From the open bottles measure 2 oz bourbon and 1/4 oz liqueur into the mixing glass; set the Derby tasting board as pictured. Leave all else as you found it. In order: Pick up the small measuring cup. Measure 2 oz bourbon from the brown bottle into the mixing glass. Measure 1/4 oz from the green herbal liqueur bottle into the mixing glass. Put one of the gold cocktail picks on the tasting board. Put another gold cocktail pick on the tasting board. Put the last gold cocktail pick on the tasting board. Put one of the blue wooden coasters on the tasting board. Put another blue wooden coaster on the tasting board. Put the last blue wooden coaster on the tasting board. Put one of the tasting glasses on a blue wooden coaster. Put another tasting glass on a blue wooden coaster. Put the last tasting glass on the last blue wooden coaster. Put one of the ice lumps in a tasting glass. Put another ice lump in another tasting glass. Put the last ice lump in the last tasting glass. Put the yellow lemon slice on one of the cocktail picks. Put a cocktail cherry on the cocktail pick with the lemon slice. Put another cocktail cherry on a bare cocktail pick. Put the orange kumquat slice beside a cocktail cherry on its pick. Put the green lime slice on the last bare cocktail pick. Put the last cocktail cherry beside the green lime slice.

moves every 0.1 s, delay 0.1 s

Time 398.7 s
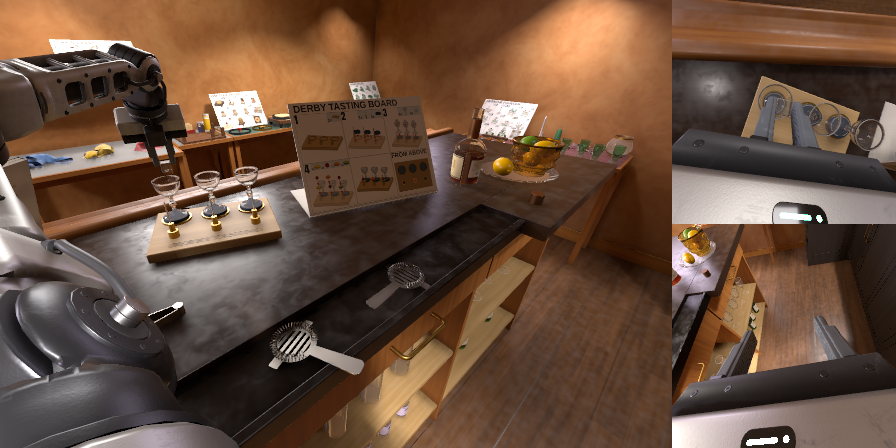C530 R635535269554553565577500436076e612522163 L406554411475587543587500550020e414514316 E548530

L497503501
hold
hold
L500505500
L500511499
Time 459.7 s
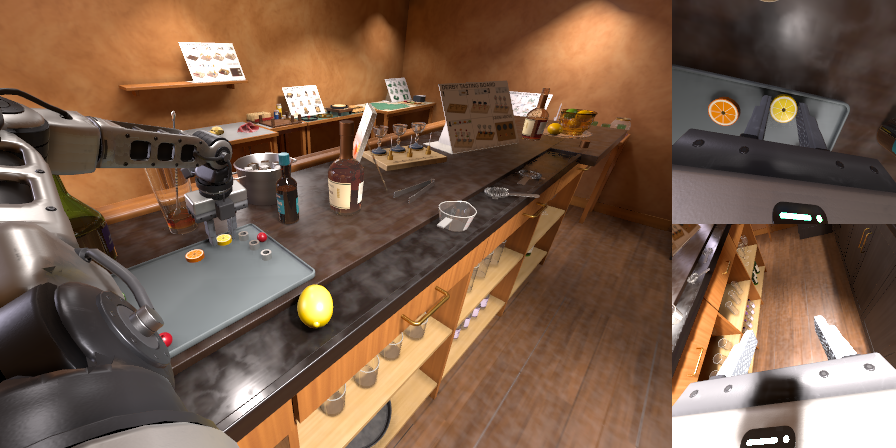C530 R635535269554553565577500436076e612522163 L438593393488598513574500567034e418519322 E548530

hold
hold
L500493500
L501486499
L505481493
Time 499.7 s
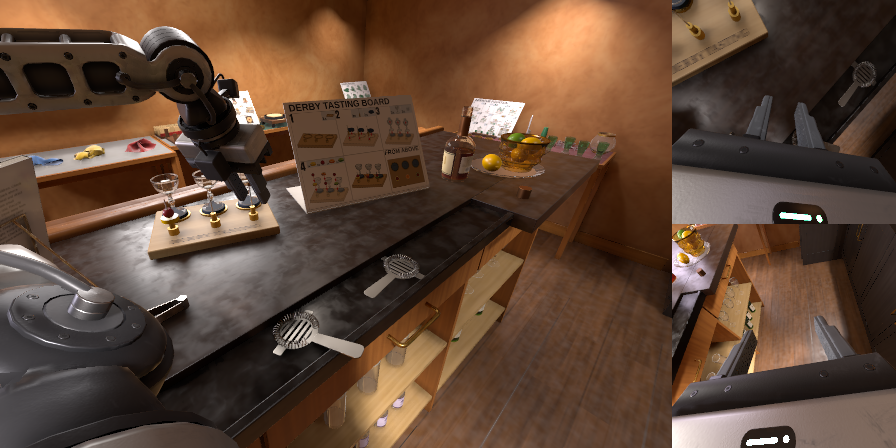C530 R635535269554553565577500436076e612522163 L470552362516590542595497469031e404506294 E548530

L501500500
hold
hold
B497500500
B492500500
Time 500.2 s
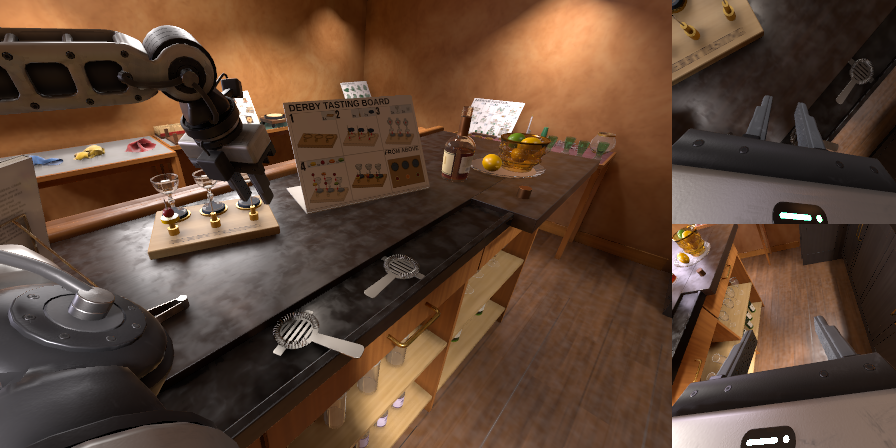C530 R635535269554553565577500436076e612522163 L471552361517590541595497468031e405506295 E548530

B486500500
B480500500
B474500500
B468500500
B463500500
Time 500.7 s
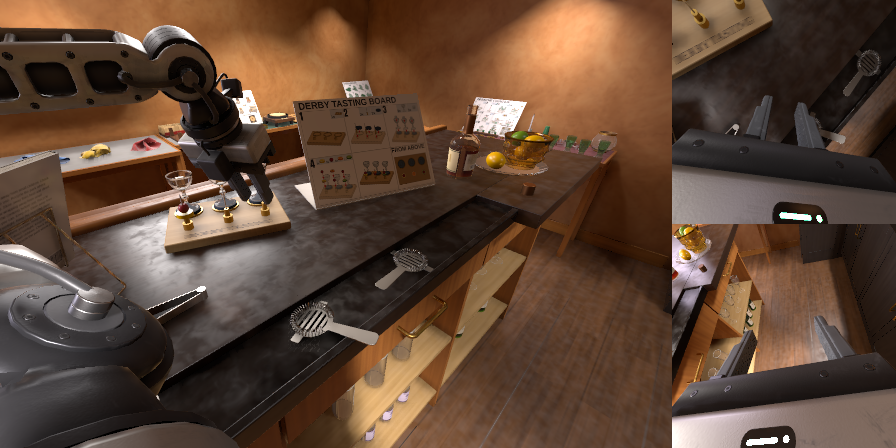C530 R635535269554553565577500436076e613522164 L471552361516590541595497468031e406506296 E548530

B459500500
B454500500
B449500499
B445500499
B441500500
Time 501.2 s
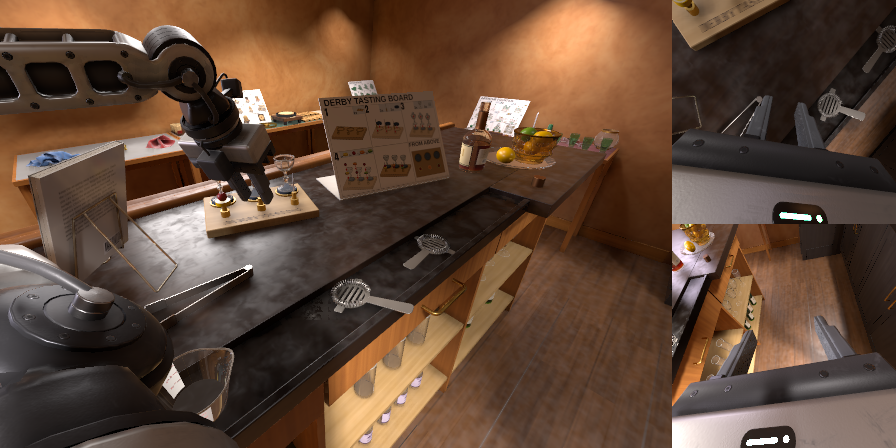C530 R635535269554553565577500436076e614522165 L471552361517590541595497468031e407506297 E548530

B437500500
B434500500
B432500500
B430500500
B428500499
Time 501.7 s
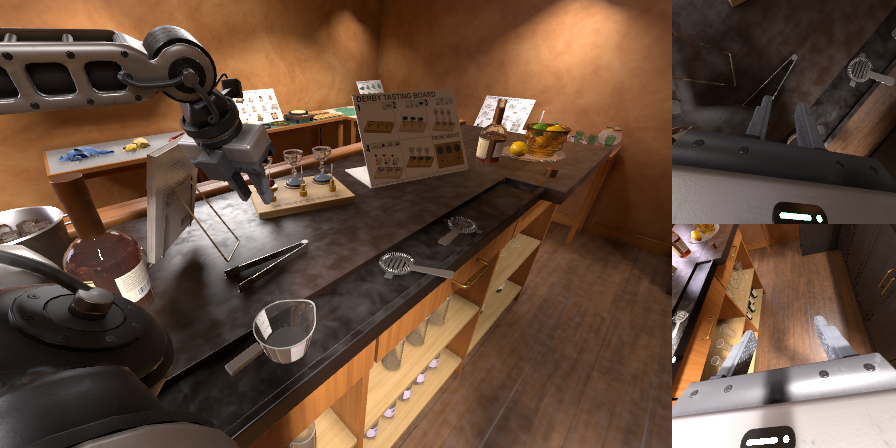C530 R635535269554553565577500436076e615522165 L471552361517590541595497468031e407506297 E548530

B426500499
B425500500
B425500500
B425500500
B425500500
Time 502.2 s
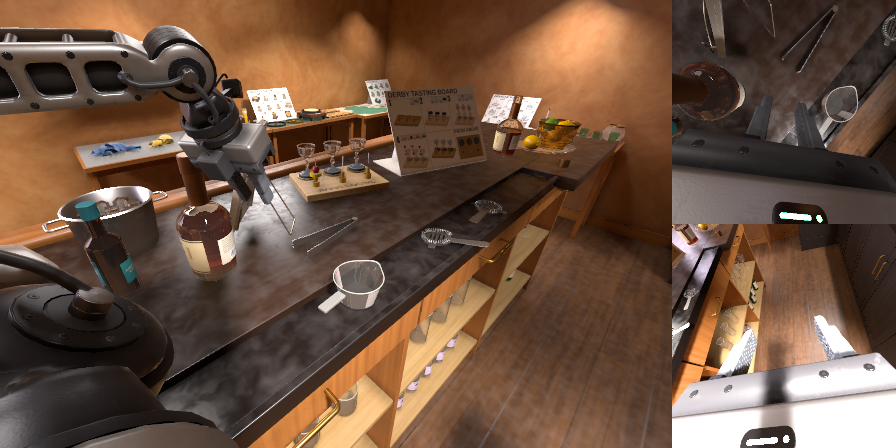C530 R635535269554553565577500436076e615522166 L471552361517590541595497468031e408506298 E548530

B426500500
B427500499
B429500499
B432500500
L500500500 B435500500
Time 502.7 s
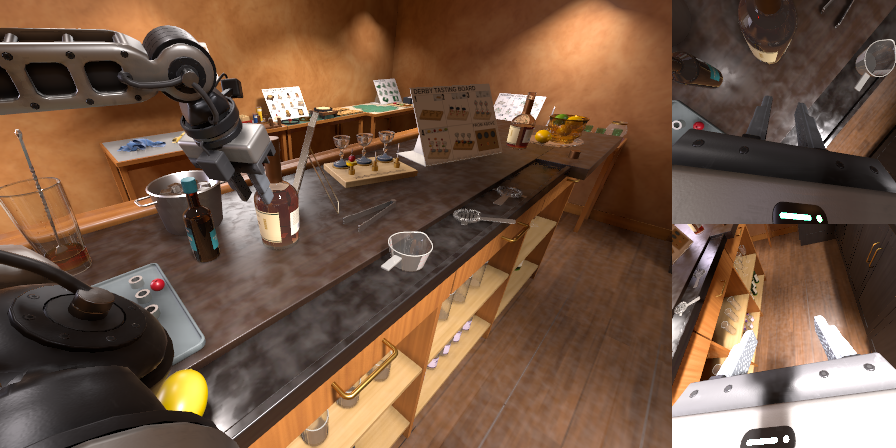C530 R635535269554553565577500436076e615522165 L471552361517590541595497468031e407506297 E548530

B437500500
B440500500
B445500500
B449500500
B454500500
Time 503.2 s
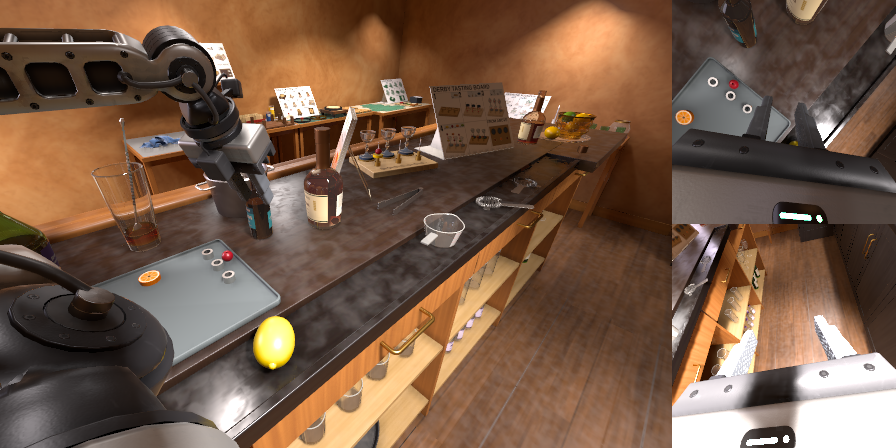C530 R635535269554553565577500436076e614522165 L471552361517590541595497468031e407506297 E548530

B458500499
B463500499
B469500500
B475500500
B480500500
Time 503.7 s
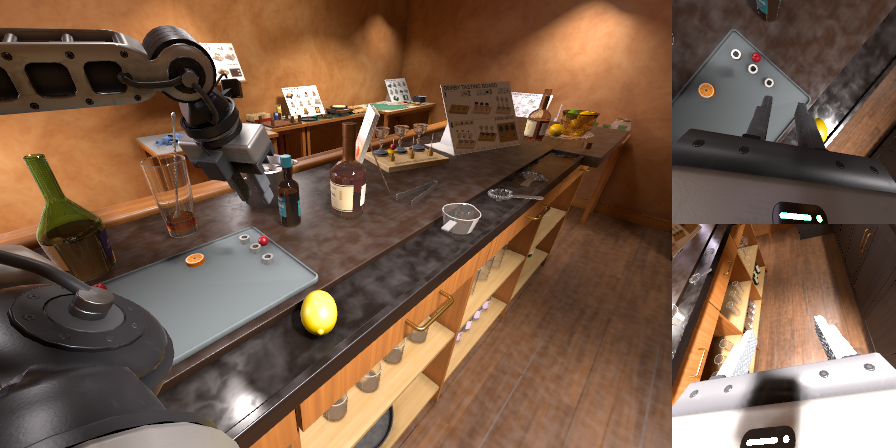C530 R635535269554553565577500436076e613522164 L471552361517590541595497468031e406506296 E548530

B485500500
B491500500
hold
hold
hold
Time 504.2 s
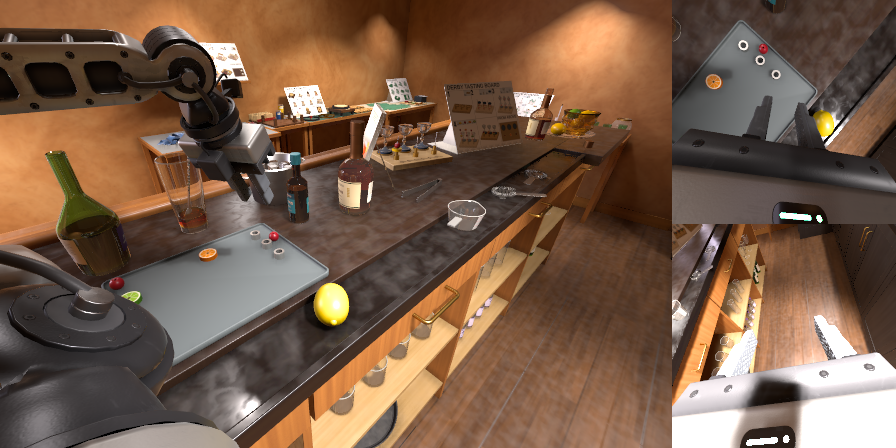C530 R635535269554553565577500436076e612522163 L471552361517590541595497468031e405506295 E548530

hold
hold
L499508509501504500500
L499517520501508500500
L497525529501512500500
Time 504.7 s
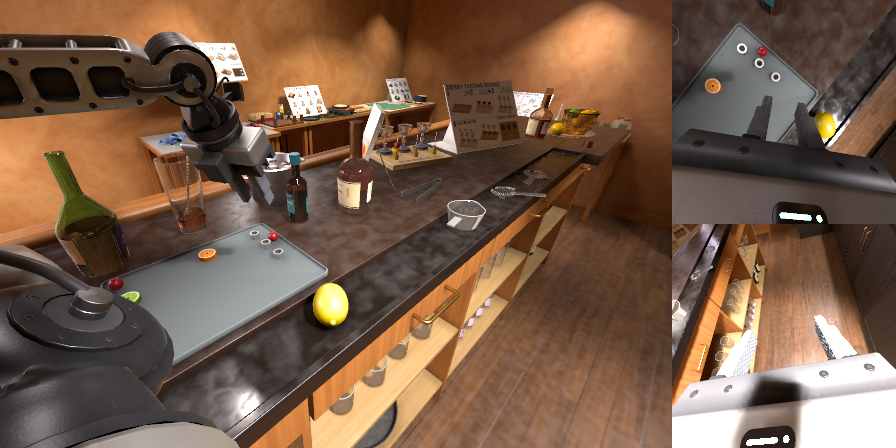C530 R635535269554553565577500436076e612522163 L471554364518589541593498464031e404507295 E548530

L497529535502515499500
L497531537503516499500
L497532538503516500500
L496532538503516500500
L496531536503515499500
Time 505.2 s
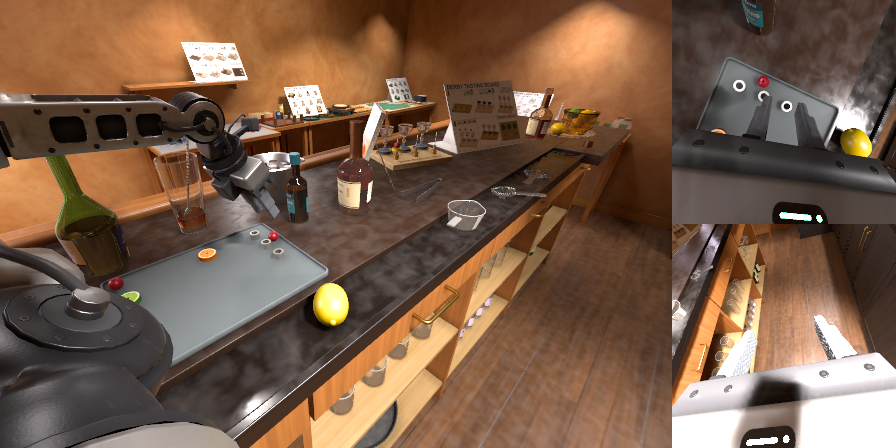C530 R635535269554553565577500436076e612522163 L469570383530588537580499440031e406515306 E548530

L497526530502513499500
L498519523502510500500
L499510513
L500503504501502500500
hold
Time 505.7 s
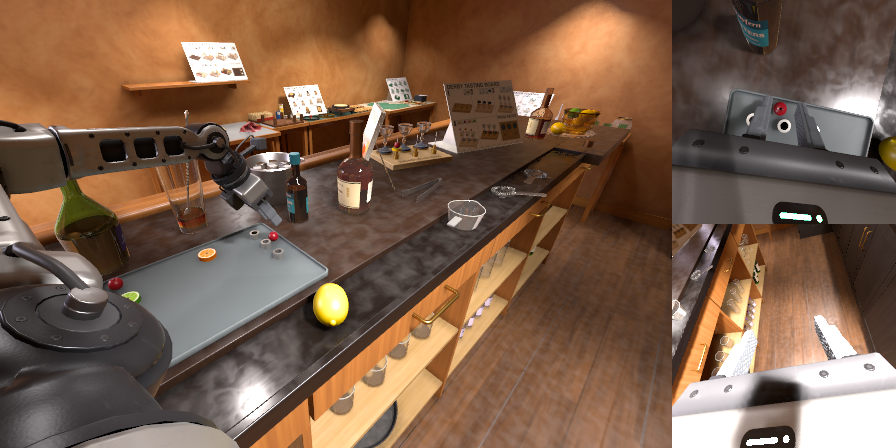C530 R635535269554553565577500436076e612522163 L468580395537587534568500427031e410524315 E548530

hold
L499507500
L499515500
L500519500
L500519500
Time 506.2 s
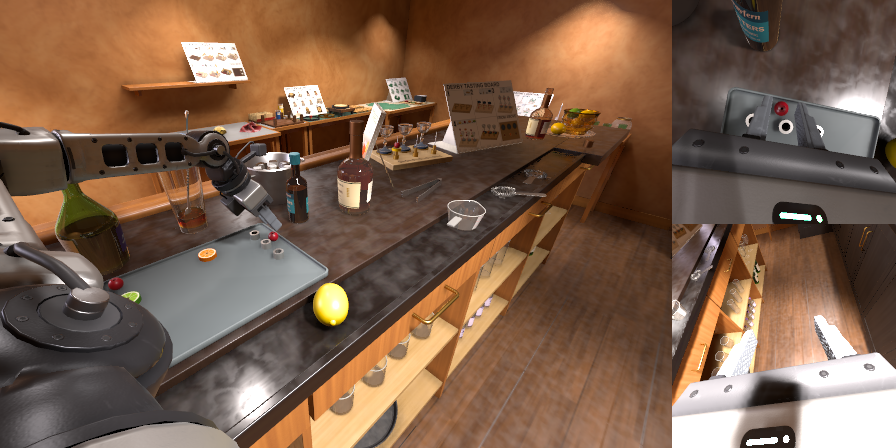C530 R635535269554553565577500436076e612522163 L467584395537586534568500426031e410524315 E548530

L500517500
L500515500
L500509500
hold
hold
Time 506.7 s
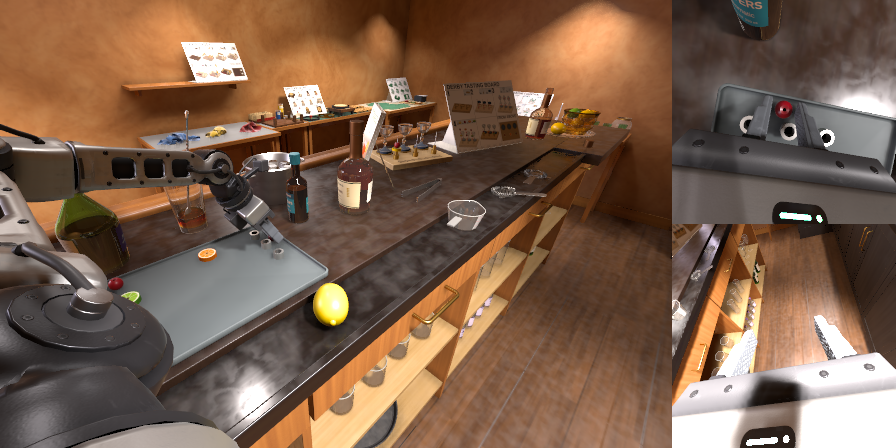C530 R635535269554553565577500436076e612522163 L468591395537586534568500426031e411525316 E548530

L500500500499499500497
L500500500499499500496
L500500500500500500500
L500500500501500500497
L500500500500500500500
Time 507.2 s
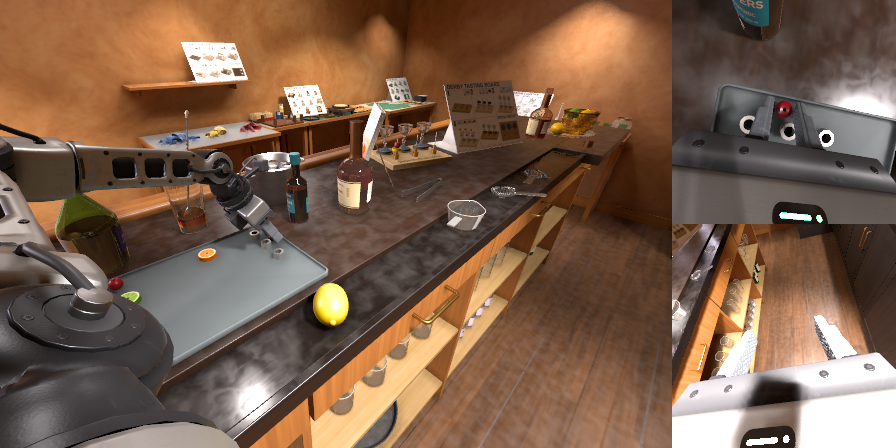C530 R635535269554553565577500436076e612522163 L468591395537587534568500427024e411525317 E548530

L500500500500500500497
hold
hold
hold
hold
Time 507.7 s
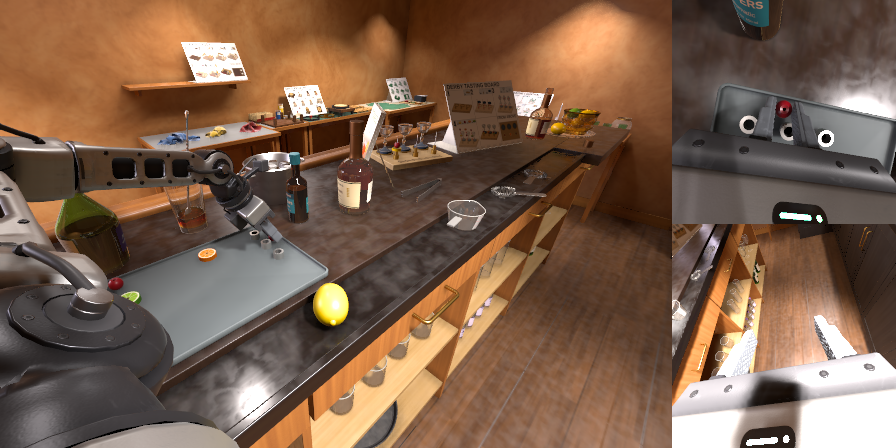C530 R635535269554553565577500436076e612522163 L468591395537586534568500427022e411525317 E548530

hold
hold
hold
hold
L500493500
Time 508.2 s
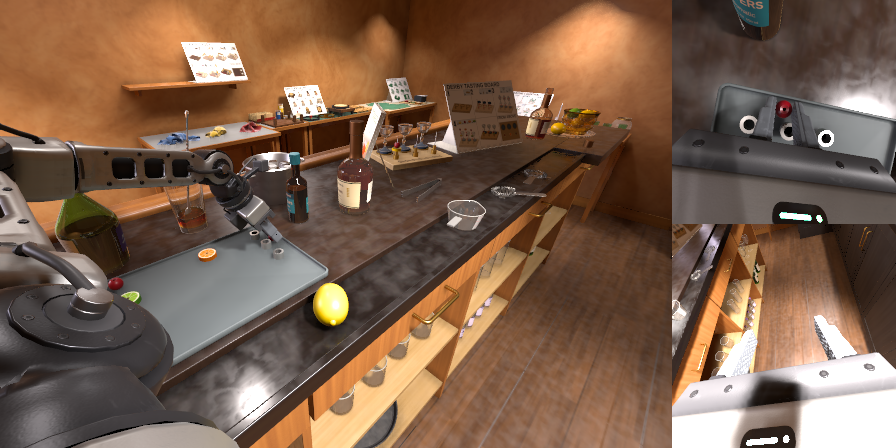C530 R635535269554553565577500436076e612522163 L468591395537586534568500427022e411525316 E548530

L500486499
L501481494500497500500
L503478486500494500500
L505471477500490500500e491486483
L507465470500486500500
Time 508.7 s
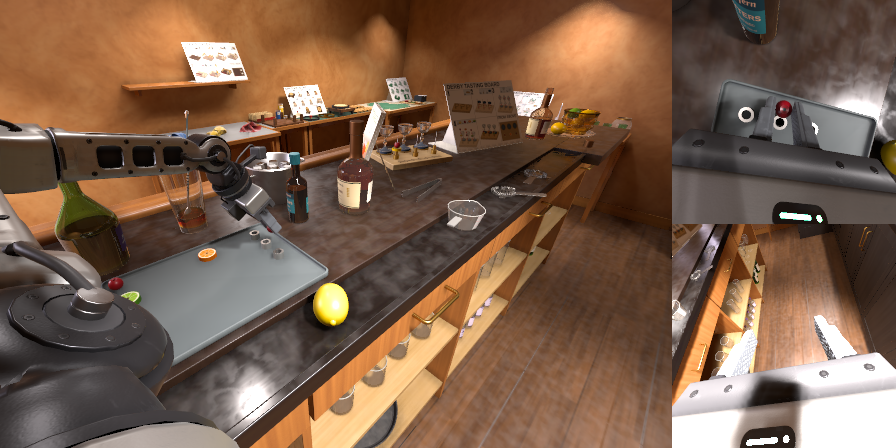C530 R635535269554553565577500436076e612522163 L468583391535586536573500431022e410522313 E548530

L508462466499484500500
L508462465499484500500
L508462466499484500500
L508463467500484500500
L507468472500487500500
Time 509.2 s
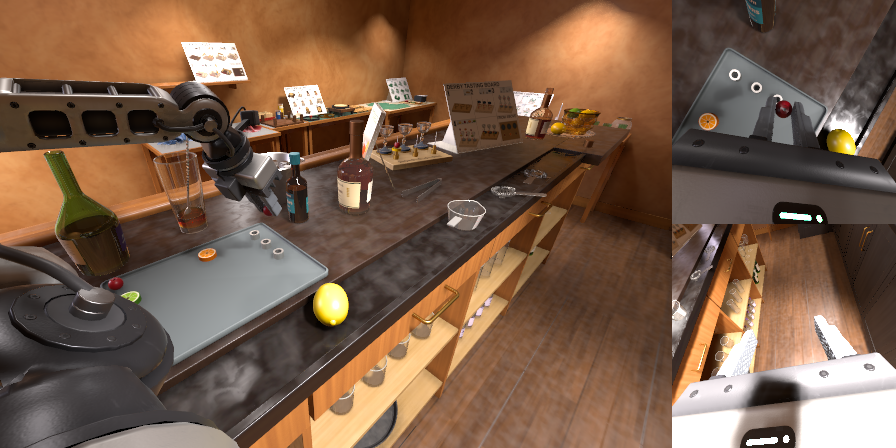C530 R635535269554553565577500436076e612522163 L473562373523587545589500455022e406512302 E548530

L505476478499490500500
L502487488
L501496496499498500500
hold
hold
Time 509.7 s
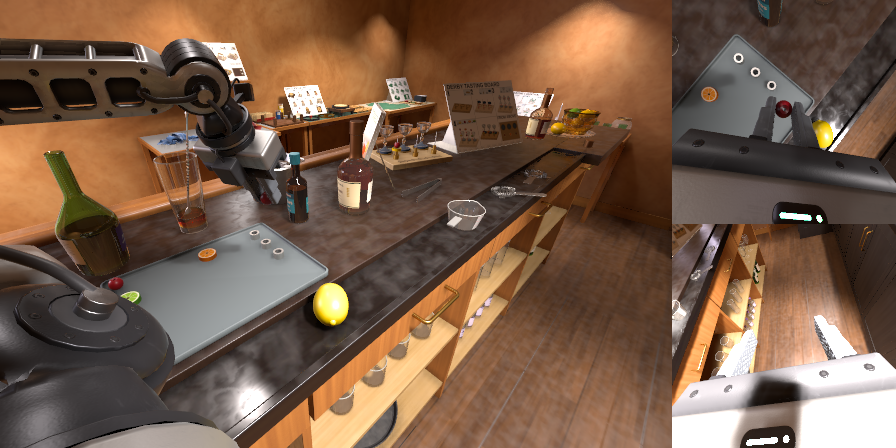C530 R635535269554553565577500436076e612522163 L474553365517587547594500467022e406507298 E548530

hold
B503500500
B508500500
B514500500
B519500500
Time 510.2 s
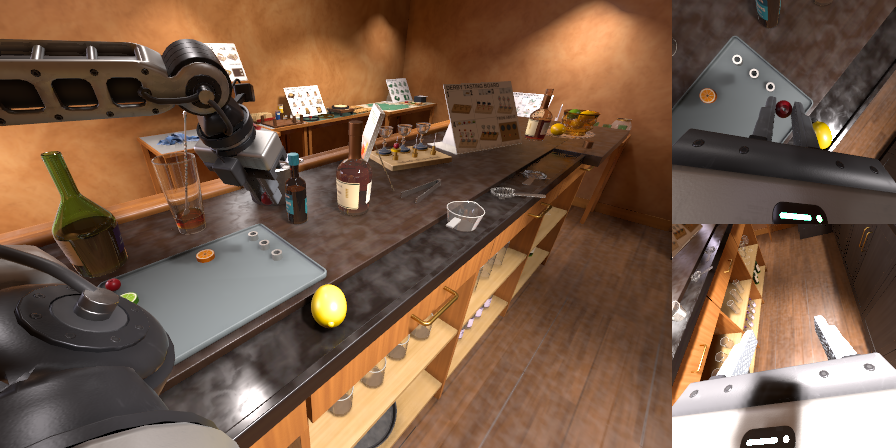C530 R635535269554553565577500436076e612522162 L475553365517587547594500466022e406507298 E548530

B525500500
B530500500
B535500500
B540500500
B545500500
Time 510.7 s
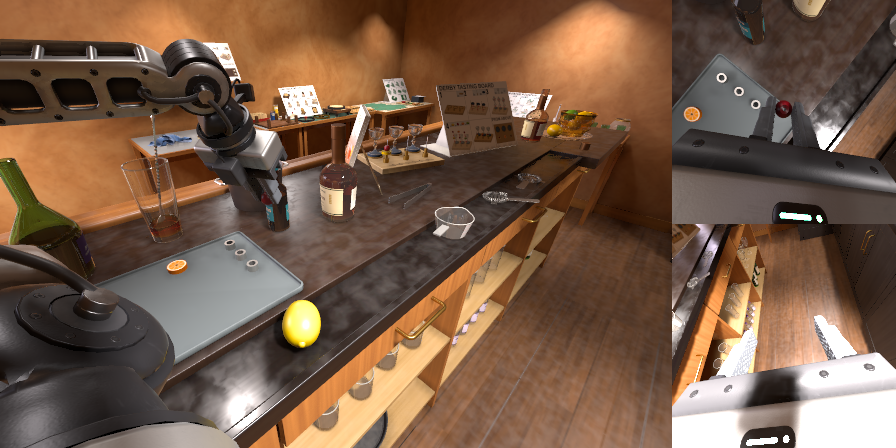C530 R635535269554553565577500436076e611522161 L474554365517587547594500466022e404507297 E548530

B549500500
B553500500
B558500500
B561500500
B564500500
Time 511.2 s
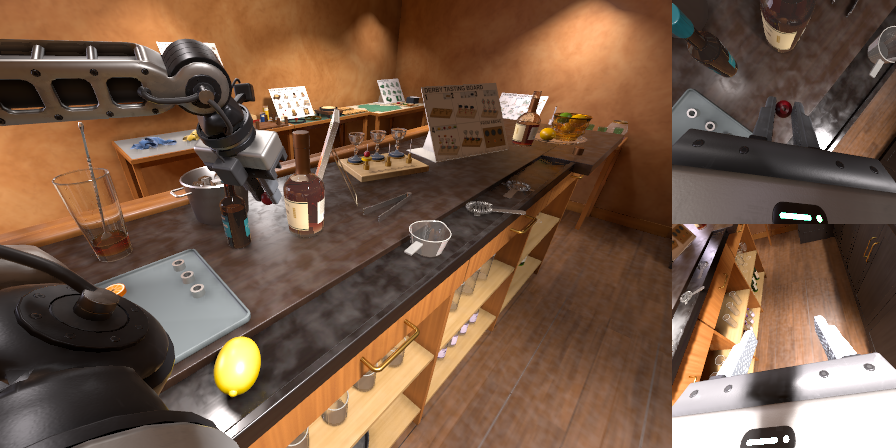C530 R635535269554553565577500436076e610522161 L475553365517587547594500466022e404507297 E548530

B567500499
B570500499
B571500500
B573500500
B574500500
